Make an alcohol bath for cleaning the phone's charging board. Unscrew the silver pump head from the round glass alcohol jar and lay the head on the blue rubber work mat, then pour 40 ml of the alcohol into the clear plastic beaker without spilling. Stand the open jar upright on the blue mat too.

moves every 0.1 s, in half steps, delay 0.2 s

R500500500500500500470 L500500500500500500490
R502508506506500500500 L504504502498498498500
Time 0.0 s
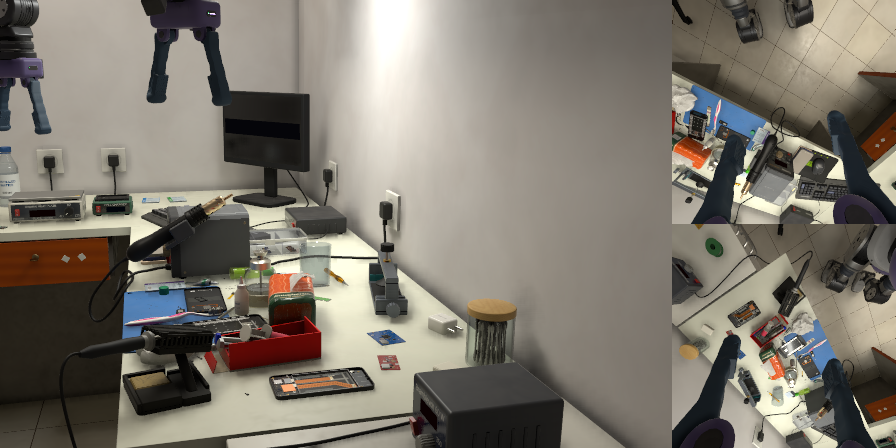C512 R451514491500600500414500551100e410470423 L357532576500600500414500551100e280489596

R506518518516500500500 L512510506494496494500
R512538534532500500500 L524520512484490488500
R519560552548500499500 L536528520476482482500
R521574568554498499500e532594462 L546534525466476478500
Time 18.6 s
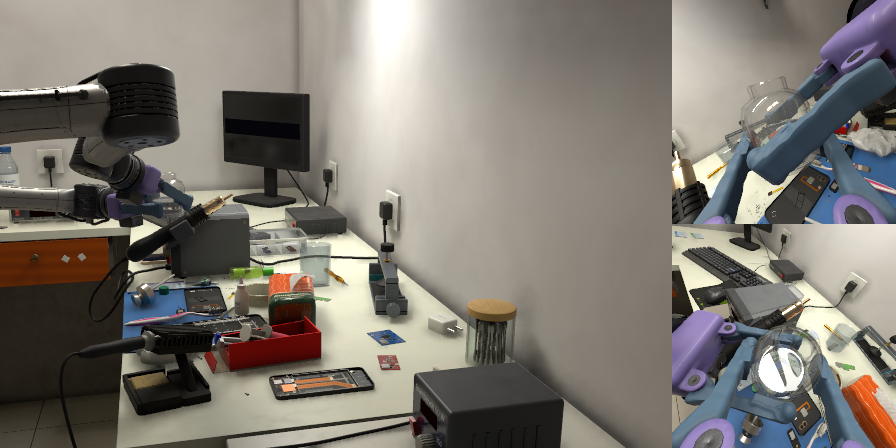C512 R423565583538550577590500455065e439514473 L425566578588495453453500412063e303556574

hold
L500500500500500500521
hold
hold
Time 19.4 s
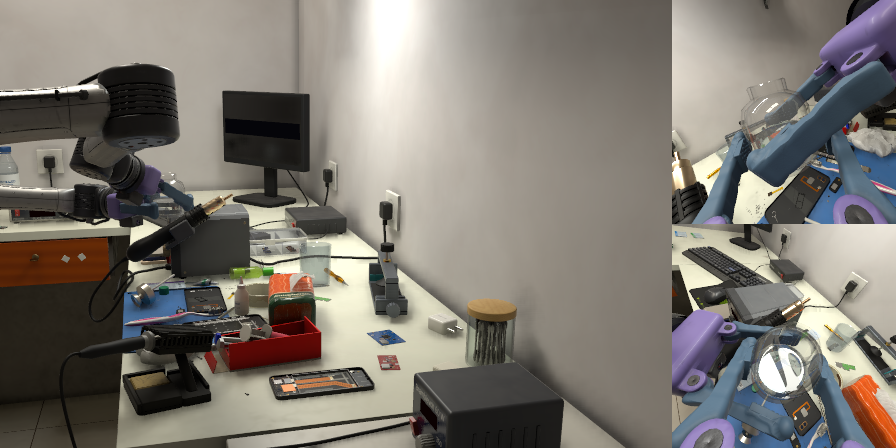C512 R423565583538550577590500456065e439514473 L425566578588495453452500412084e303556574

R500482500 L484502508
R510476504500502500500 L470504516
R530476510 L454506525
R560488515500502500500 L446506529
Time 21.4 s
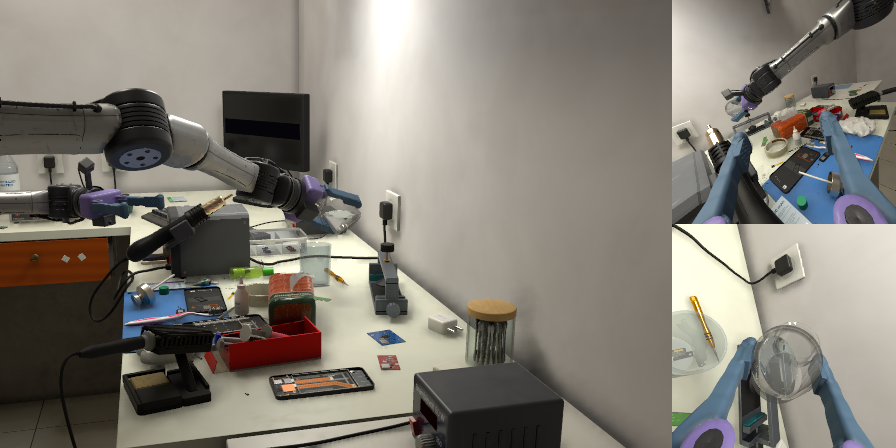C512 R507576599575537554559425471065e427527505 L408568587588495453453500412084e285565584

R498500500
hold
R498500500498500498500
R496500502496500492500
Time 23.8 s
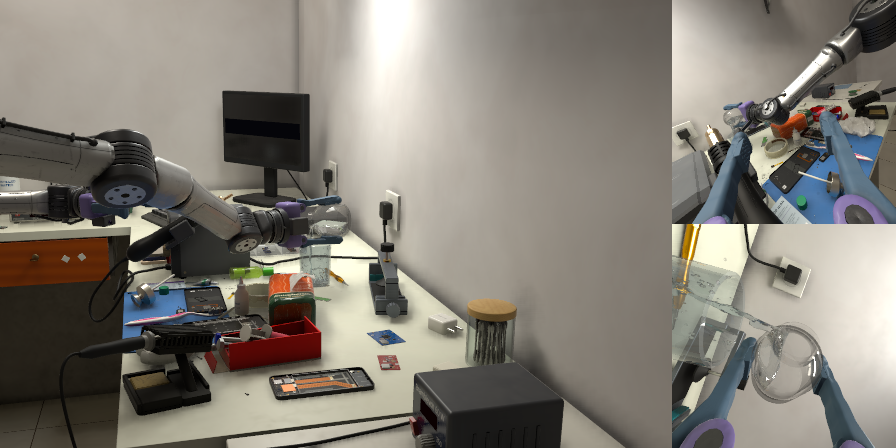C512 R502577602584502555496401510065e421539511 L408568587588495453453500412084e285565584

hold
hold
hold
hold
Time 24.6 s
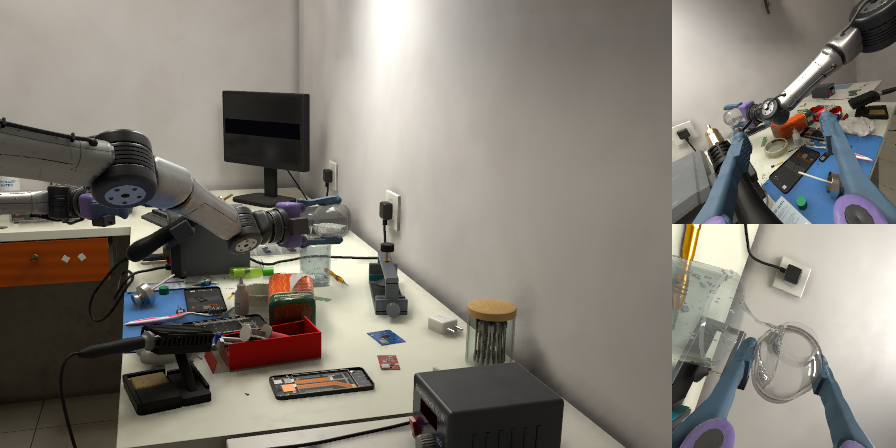C512 R503578602584502554496401510065e421539511 L408568587588495453453500412084e285565584

hold
hold
hold
hold
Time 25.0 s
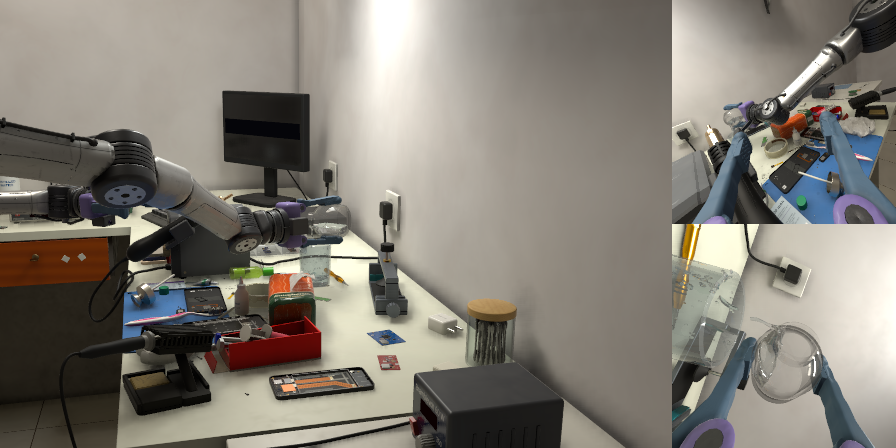C512 R503577602584502554496401510065e421539511 L408568587588495453453500412084e285565584

hold
hold
hold
hold
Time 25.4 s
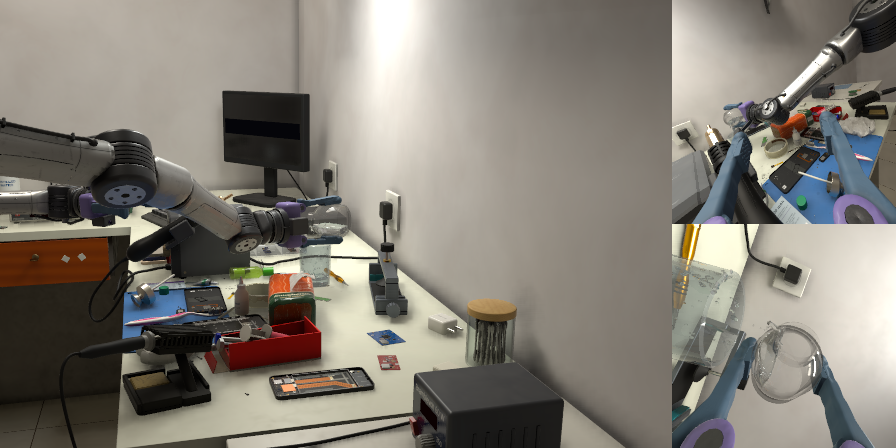C512 R503577602584502554496401510065e421539511 L408568587588495453453500412084e285565584

hold
hold
hold
hold
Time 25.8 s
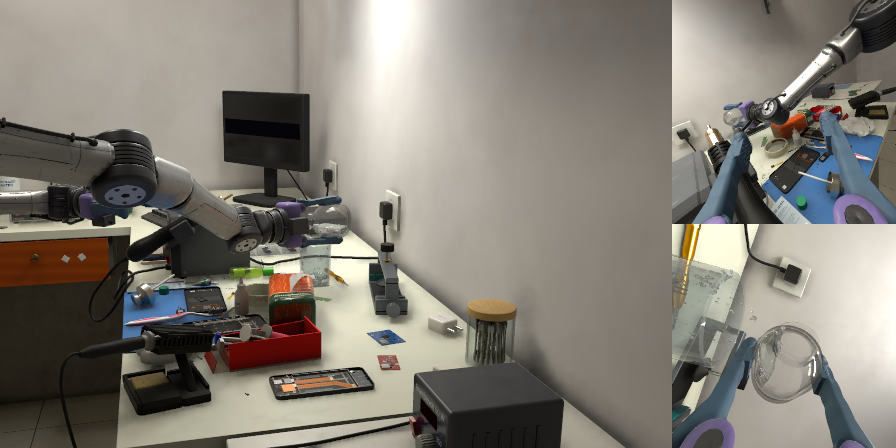C512 R503577602584502554496401510065e421539511 L408568587588495453453500412084e285565584

hold
hold
hold
hold
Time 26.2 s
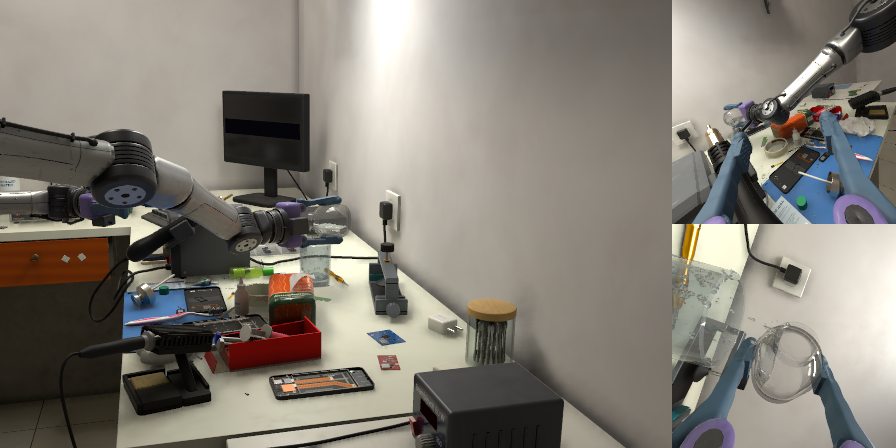C512 R503577602584502554496401510065e421539511 L408568587588495453453500412084e285565584

hold
hold
hold
hold
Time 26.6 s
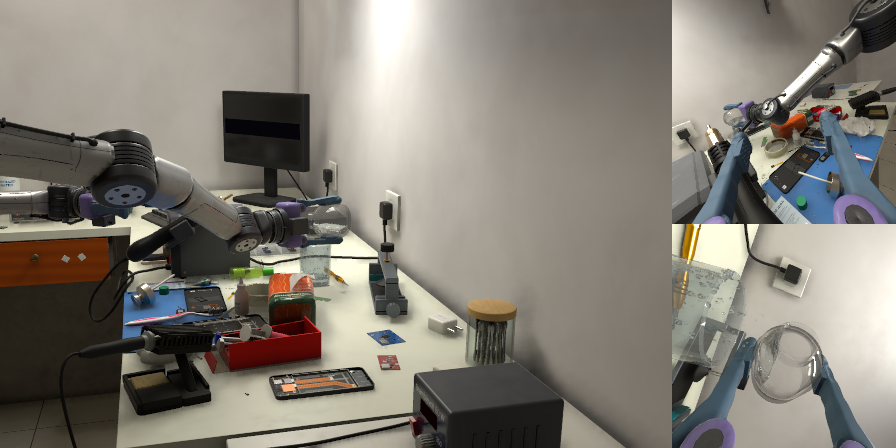C512 R503577602584502554496401510065e421539511 L408568587588495453453500412084e285565584

hold
hold
hold
hold
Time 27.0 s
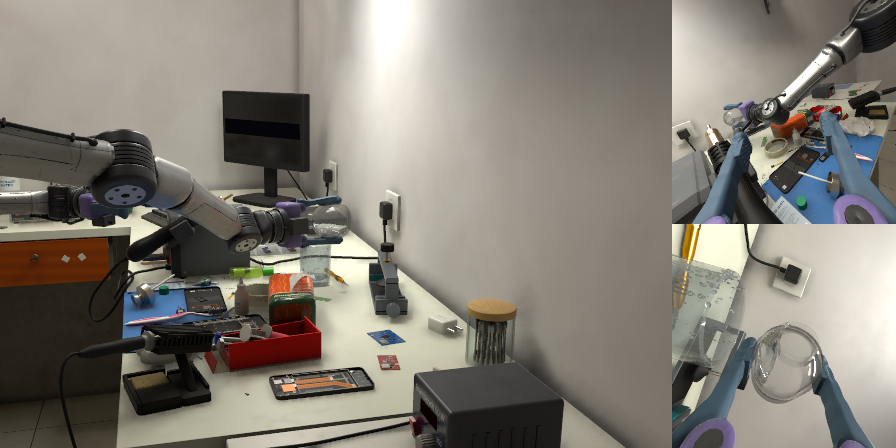C512 R503577602584502554496401510065e421539511 L408568587588495453453500412084e285565584

hold
hold
hold
hold
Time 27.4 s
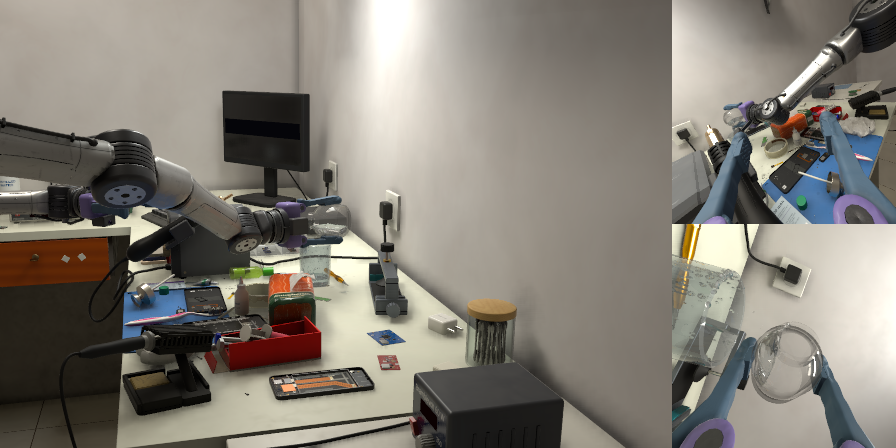C512 R503577602584502554496401510065e421539511 L408568587588495453453500412084e285565584

hold
hold
hold
hold
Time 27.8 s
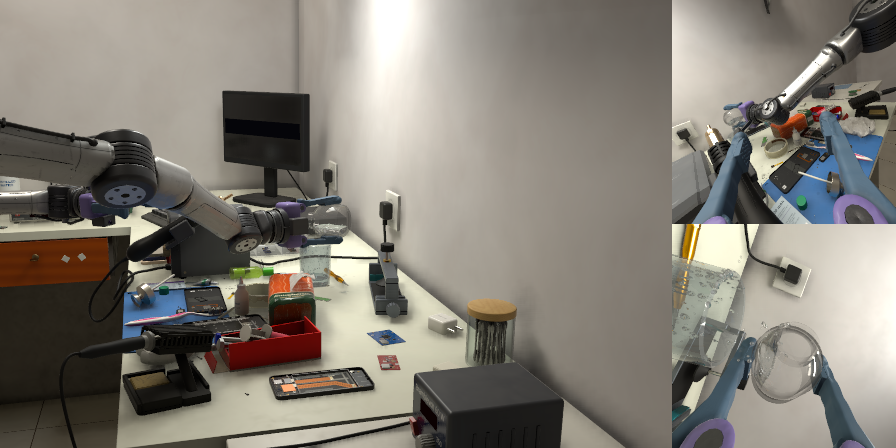C512 R503577602584502554496401510065e421539511 L408568587588495453453500412084e285565584

hold
hold
hold
hold
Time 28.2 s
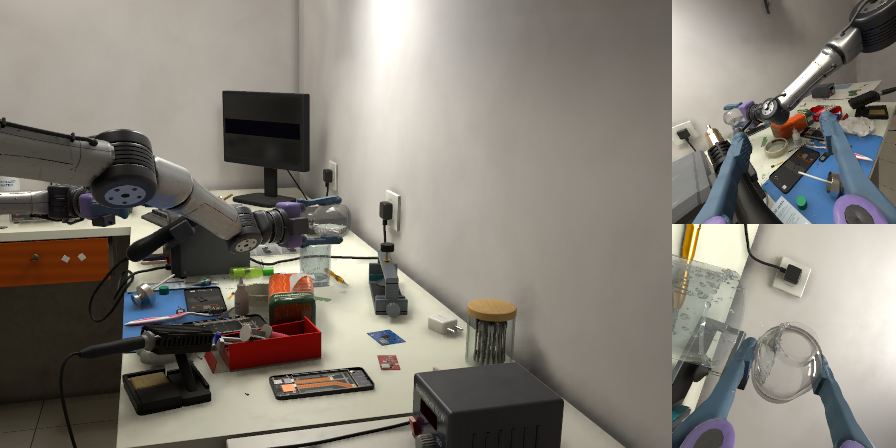C512 R503577602584502554496401510065e421539511 L408568587588495453453500412084e285565584

hold
hold
hold
hold
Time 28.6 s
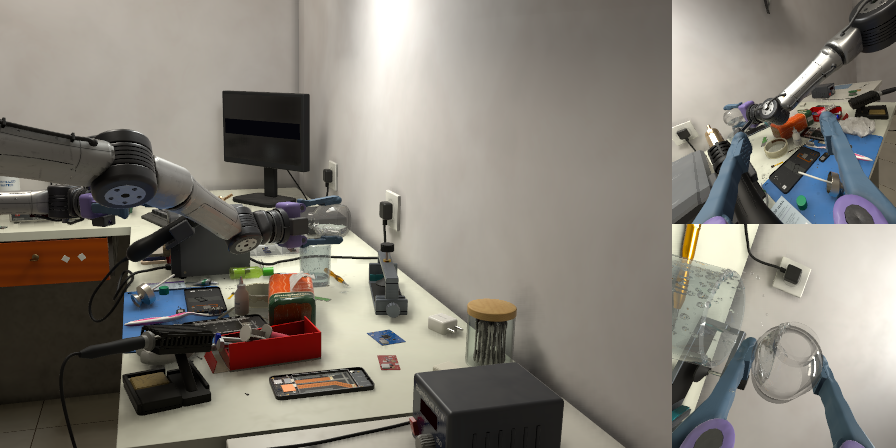C512 R503577602584502554496401510065e421539511 L408568587588495453453500412084e285565584

hold
hold
hold
hold
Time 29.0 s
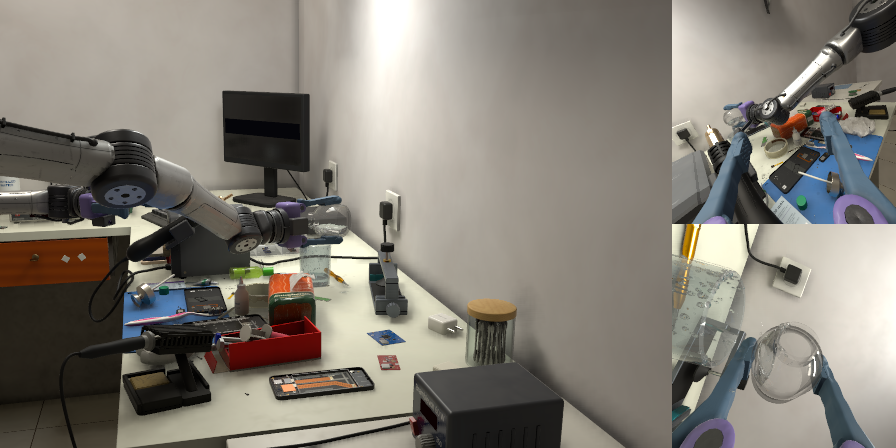C512 R503577602584502554496401510065e421539511 L408568587588495453453500412084e285565584

hold
hold
hold
hold
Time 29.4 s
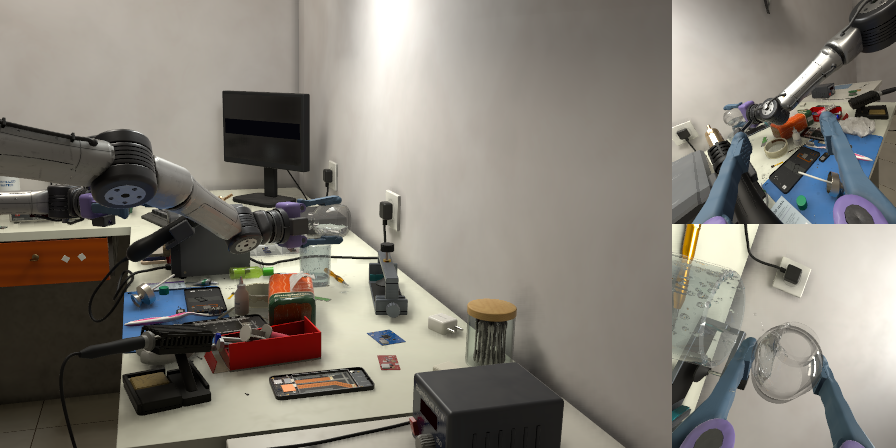C512 R503577602584502554496401510065e421539511 L408568587588495453453500412084e285565584

hold
hold
hold
hold
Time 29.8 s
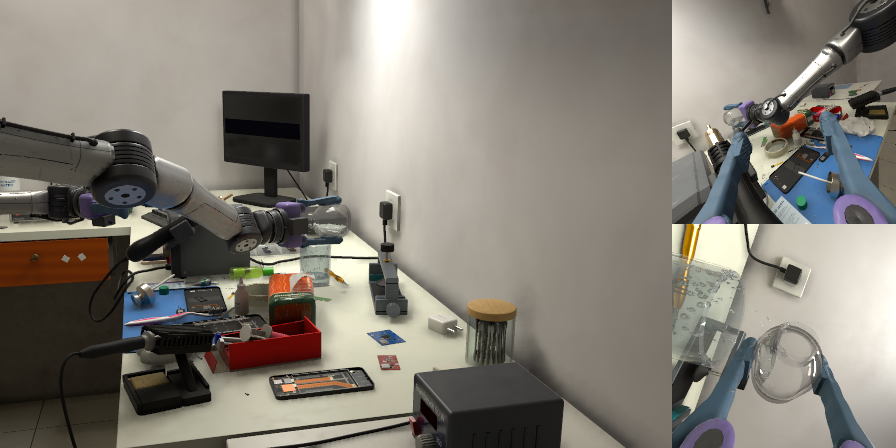C512 R503577602584502554496401510065e421539511 L408568587588495453453500412084e285565584

hold
hold
hold
hold
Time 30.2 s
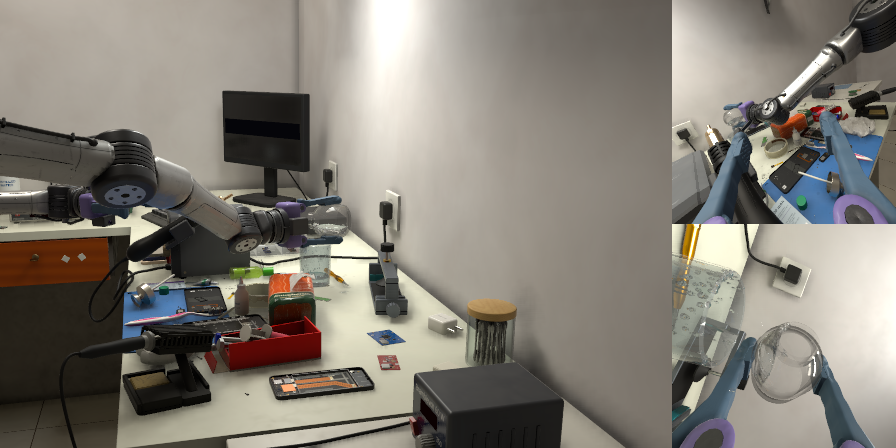C512 R503577602584502554496401510065e421539511 L408568587588495453453500412084e285565584

hold
hold
hold
hold
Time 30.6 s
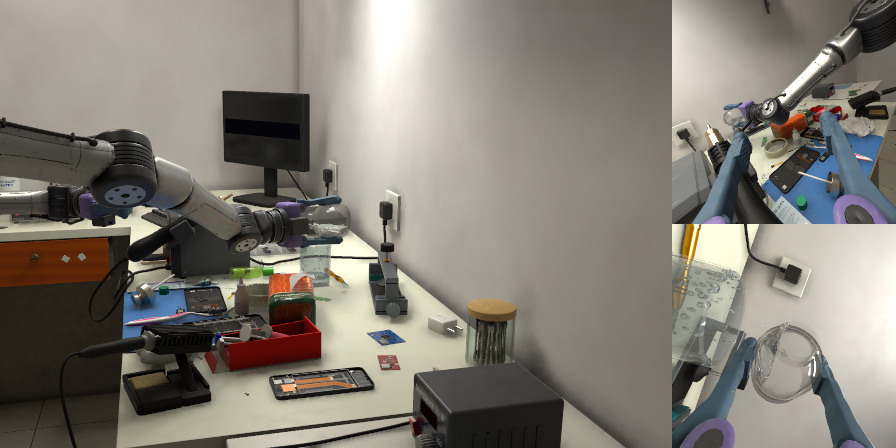C512 R503577602584502554496401510065e421539511 L408568587588495453453500412084e285565584

hold
hold
hold
hold
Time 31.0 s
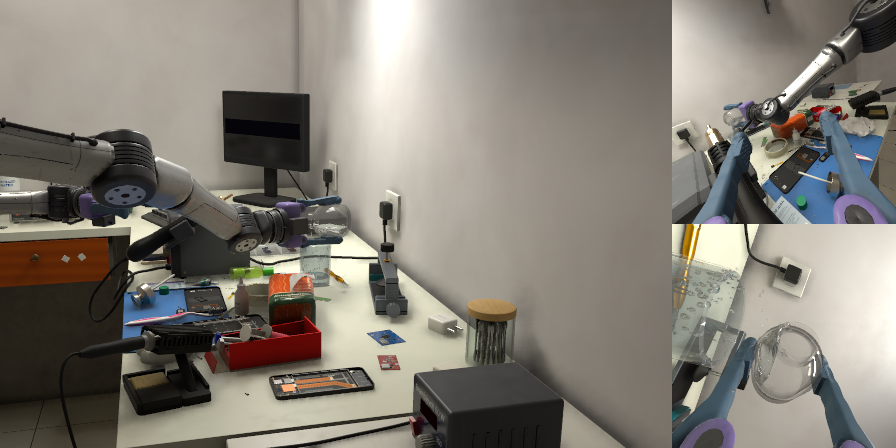C512 R503577602584502554496401510065e421539511 L408568587588495453453500412084e285565584

hold
hold
hold
hold
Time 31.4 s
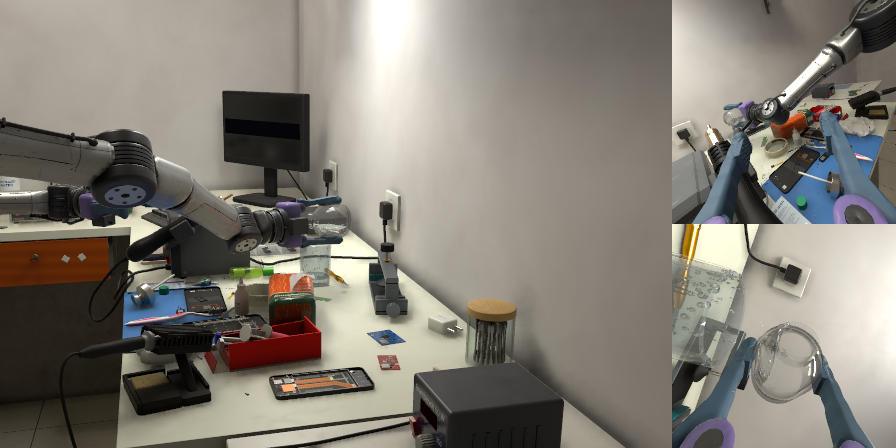C512 R503577602584502554496401510065e421539511 L408568587588495453453500412084e285565584

hold
hold
hold
hold
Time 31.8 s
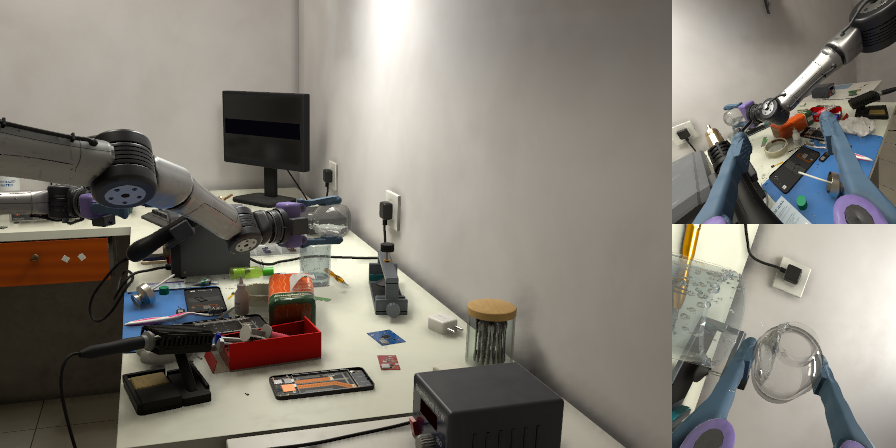C512 R503577602584502554496401510065e421539511 L408568587588495453453500412084e285565584

hold
hold
hold
hold
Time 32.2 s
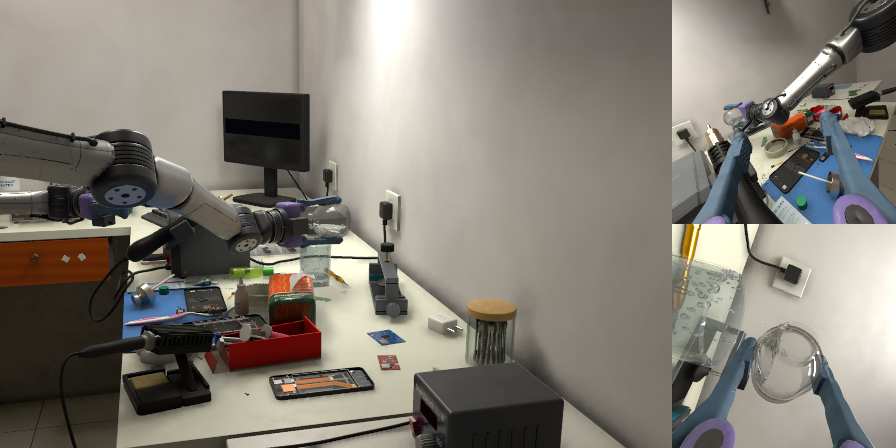C512 R503577602584502554496401510065e421539511 L408568587588495453453500412084e285565584

hold
hold
hold
hold
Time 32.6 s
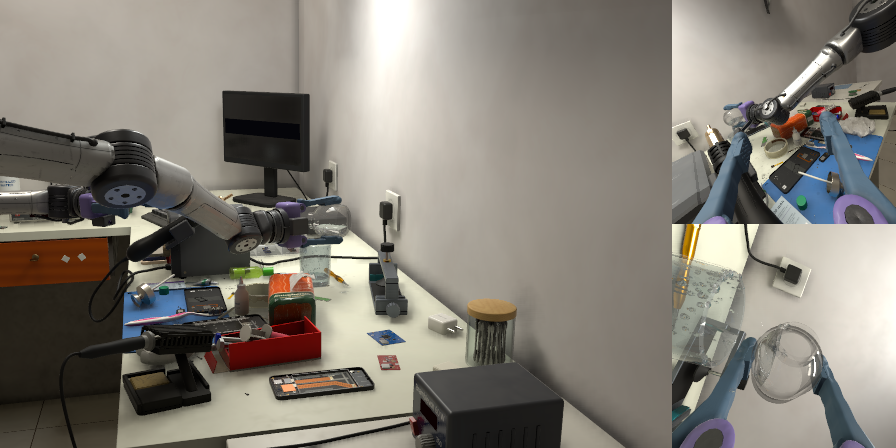C512 R503577602584502554496401510065e421539511 L408568587588495453453500412084e285565584

hold
hold
hold
hold
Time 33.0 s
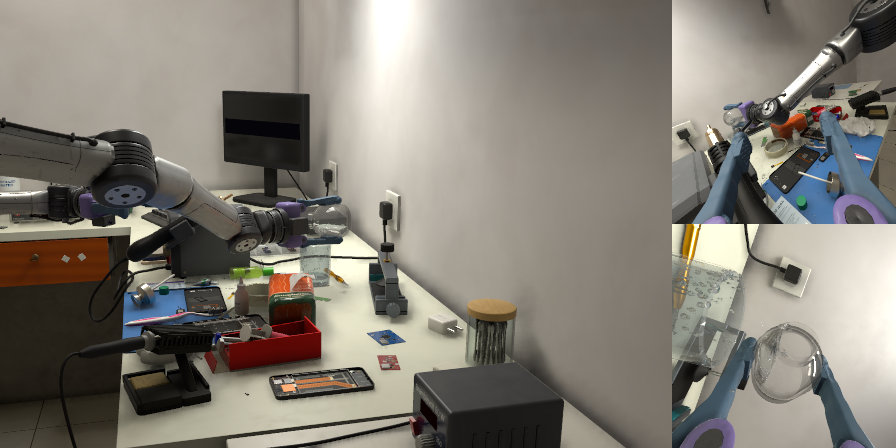C512 R503577602584502554496401510065e421539511 L408568587588495453453500412084e285565584

R500500500504500508500
R502502498510502518500
R504502496518506534500
R504504494525508548500
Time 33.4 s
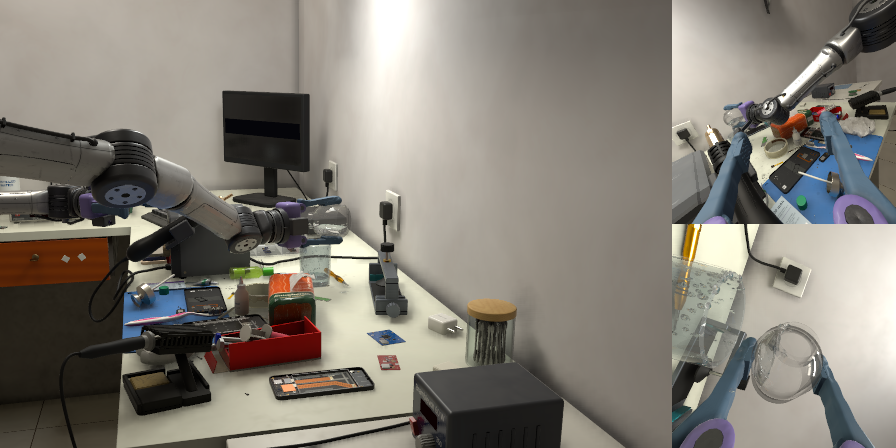C512 R503578602584504554500400507065e422538510 L408568587588495453453500412084e285565584

R508500490529510554500
R508498488531510556500
R510492490533506558500
R504490488535504558500
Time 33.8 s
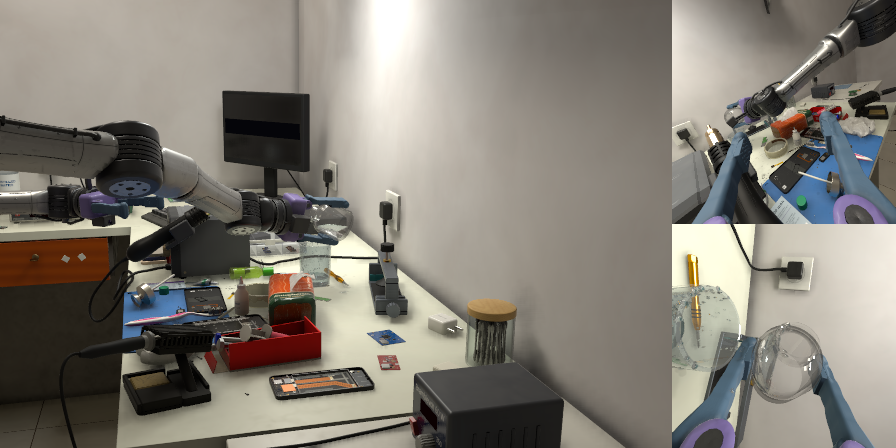C512 R504578600582524551535407487065e426533505 L408568587588495453453500412084e285565584

R482492482535500558500
R452500479535494556500
R424506467531490552500
R404512459527488546500
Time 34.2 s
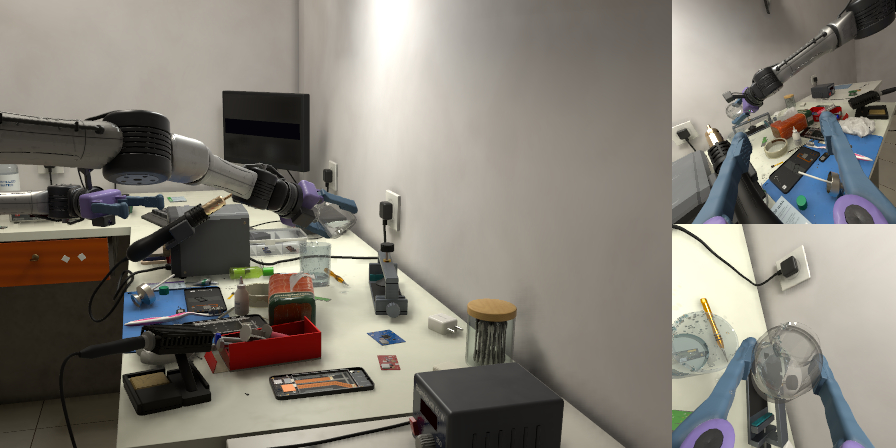C512 R502577597568543559570438465065e433528492 L408568587588495453453500412084e285565584

R391514455522488540500
R385518453518488536500
R385518451514488532500
R385518451510488528500
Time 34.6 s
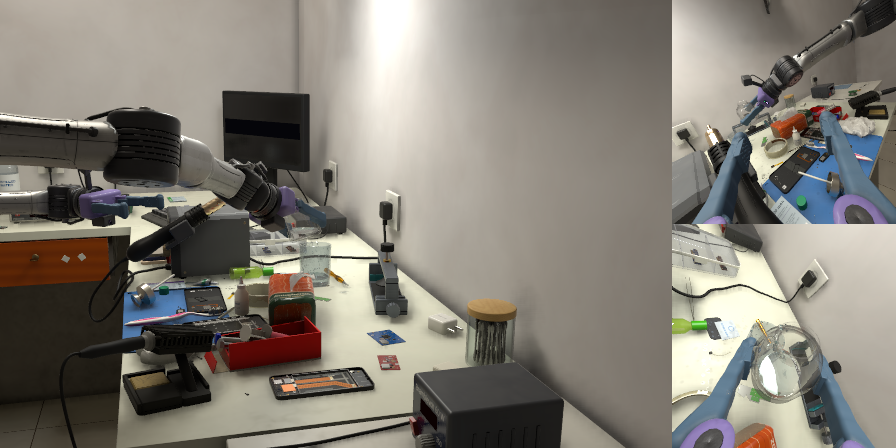C512 R480579588547549573588472462065e439529470 L408568587588495453452500412084e285565584

R387520451508488524500
R387520451508488520500
R387520449506488516500
R389522447502488510500
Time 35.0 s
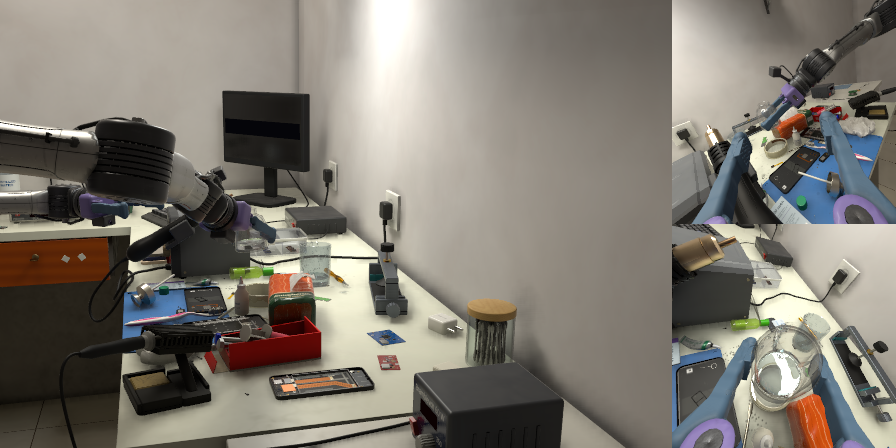C512 R456582578531550581595493469065e439531455 L408568587588495452452500412084e285565584

R391526447500486504500
R393532447500484502500
R401546449500484500500
R415558455500486500500
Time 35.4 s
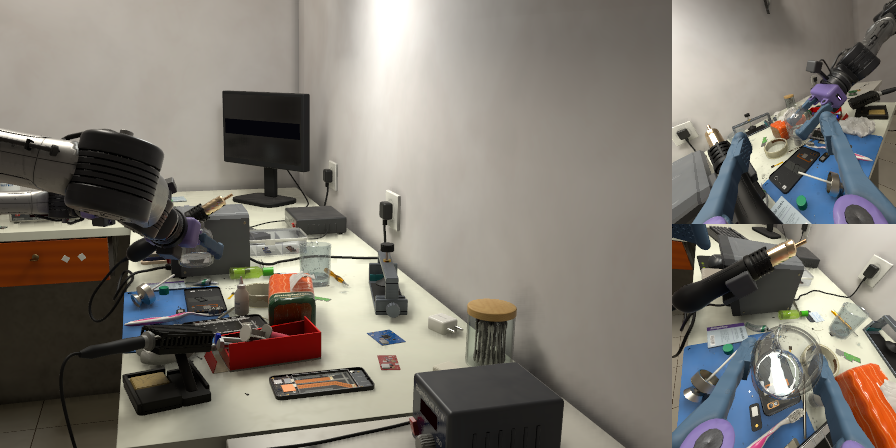C512 R432587566519550584597500478065e437533445 L408568587588495453452500412084e285565584

R446568469500488500500
R474570484500492500500
R490554494
R498532498
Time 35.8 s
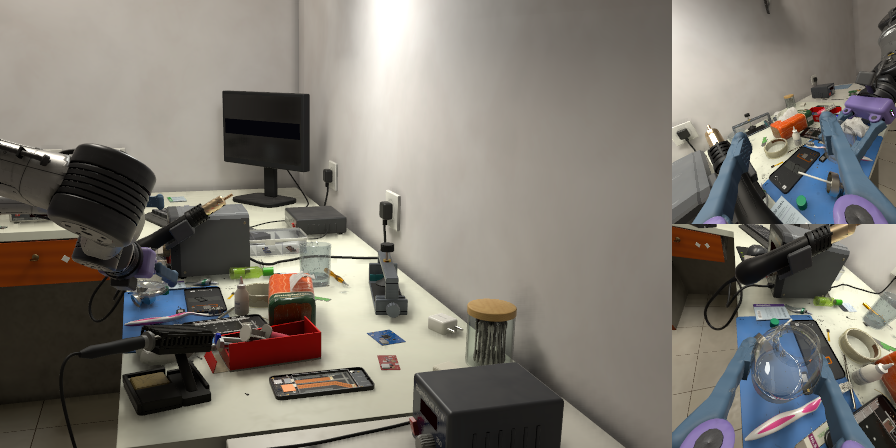C512 R416600558511550586599500487065e435540443 L408568587588495453453500412084e285565584

R500516500
R500510500500500500515
R500504500
hold
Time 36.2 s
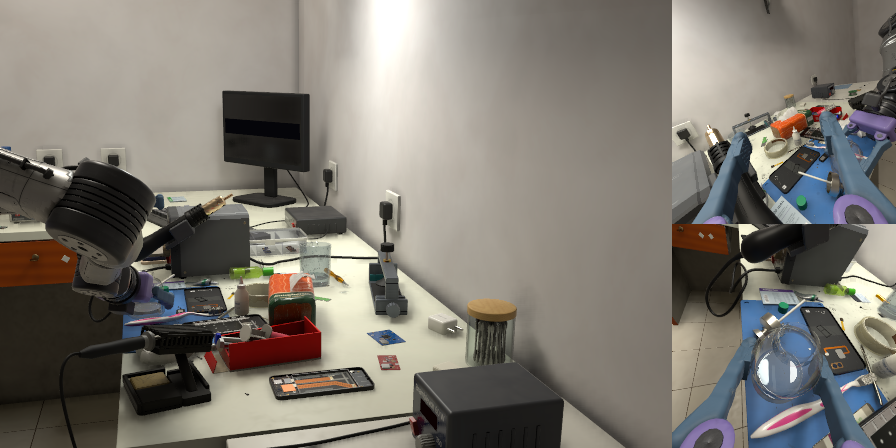C512 R416607558511550586599500488065e434542443 L408568587588495453453500412084e285565584

hold
hold
hold
R500486494
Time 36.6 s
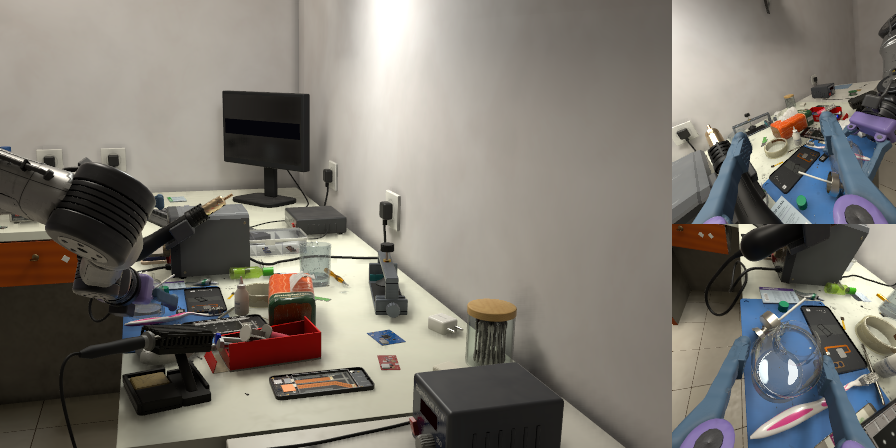C512 R416607558511550586599500488080e434542443 L408568587588495453453500412084e285565584

R498470484
R498446472
R496428462
R496420458
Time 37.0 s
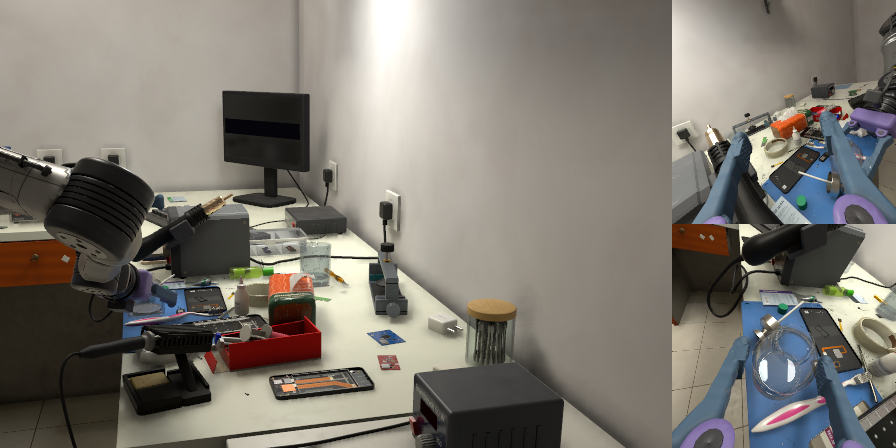C512 R415602555510550586599500488080e435537439 L408568587588495453453500412084e285565584

R496422460
R496440470
R498462482
R500482492
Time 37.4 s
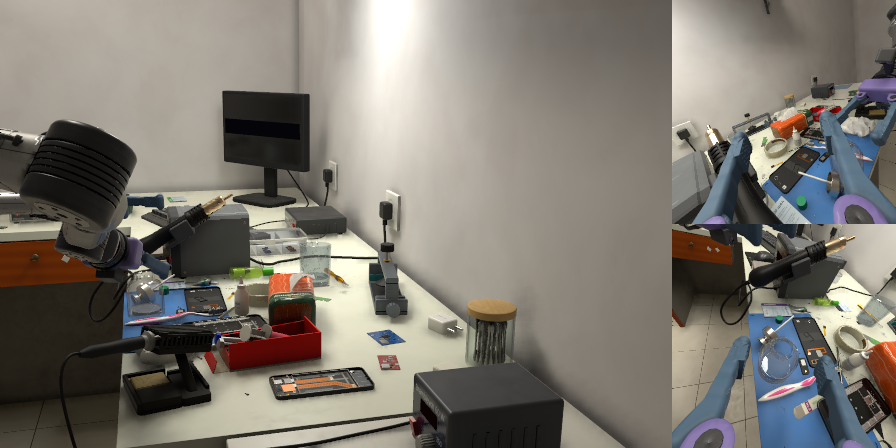C512 R414585546511550586599500488080e432526428 L408568587588495453452500412084e285565584

hold
hold
hold
hold
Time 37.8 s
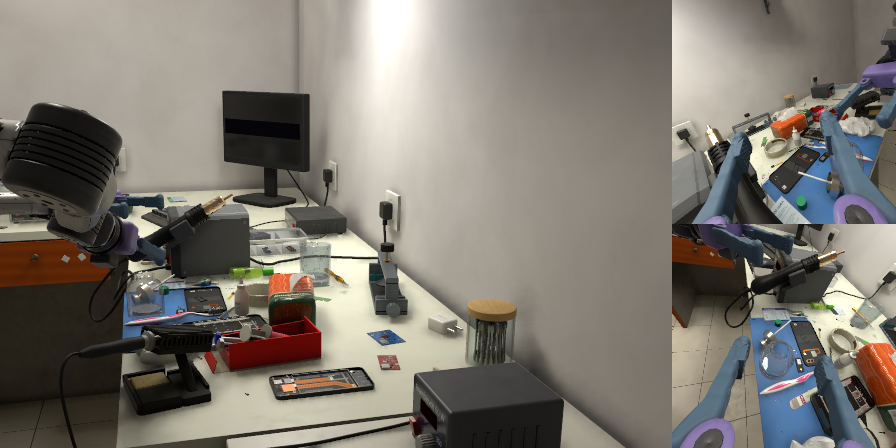C512 R414582545511550586599500488080e431525426 L408568587588495453452500412084e285565584

hold
hold
hold
hold
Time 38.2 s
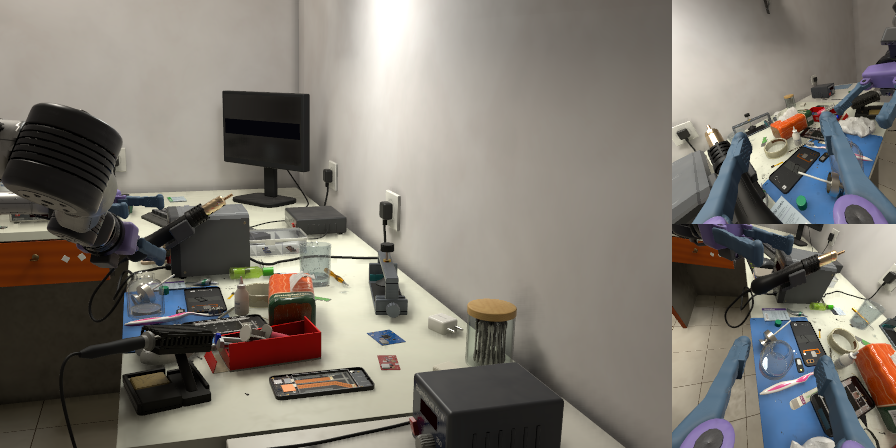C512 R414582545511550586599500488080e431525426 L408568587588495453453500412084e285565584

hold
hold
hold
hold
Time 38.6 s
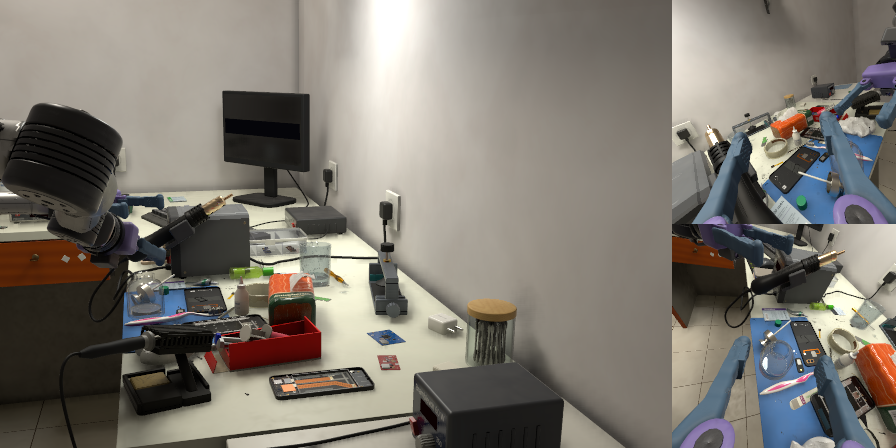C512 R414582545511550586599500488080e431525426 L408568587588495453453500412084e285565584

hold
hold
hold
hold
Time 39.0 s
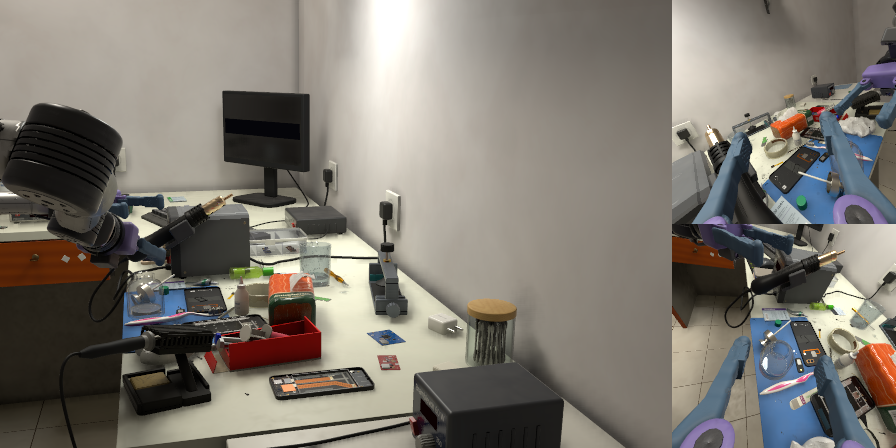C512 R414582545511550586599500488080e431525426 L408568587588495453453500412084e285565584

done
